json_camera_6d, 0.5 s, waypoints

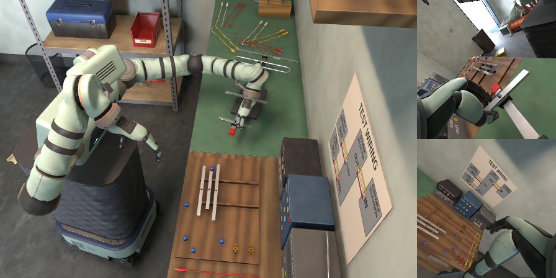R -170 28 875, 0 65 76, 95 23 -20, 81, tips 13 -10 103, 18 89 104, 3 90 105. L 133 -61 1414, -2 67 74, 36 -69 63, 20, tips 13 -23 104, 17 -56 106, 4 -55 106. Base. Camera 1134, -1 -65 -76
{"right": {"position": [-0.170, 0.028, 0.875], "rotation": [0.303, -0.724, 0.619, 0.953, 0.229, -0.199], "gripper": 0.081, "thumb": [0.013, -0.010, 0.103], "index": [0.018, 0.089, 0.104], "middle": [0.003, 0.090, 0.105]}, "left": {"position": [0.133, -0.061, 1.414], "rotation": [-0.934, -0.278, 0.226, 0.358, -0.690, 0.629], "gripper": 0.020, "thumb": [0.013, -0.023, 0.104], "index": [0.017, -0.056, 0.106], "middle": [0.004, -0.055, 0.106]}, "base": [0.000, 0.000, 0.000]}

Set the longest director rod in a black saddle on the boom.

{"right": {"position": [-0.170, 0.028, 0.874], "rotation": [0.302, -0.724, 0.620, 0.953, 0.226, -0.200], "gripper": 0.081, "thumb": [0.013, -0.010, 0.103], "index": [0.018, 0.089, 0.104], "middle": [0.003, 0.090, 0.105]}, "left": {"position": [0.128, -0.065, 1.392], "rotation": [-0.960, -0.214, 0.178, 0.278, -0.712, 0.645], "gripper": 0.020, "thumb": [0.013, -0.023, 0.104], "index": [0.017, -0.055, 0.105], "middle": [0.004, -0.056, 0.106]}, "base": [0.000, 0.000, 0.000]}
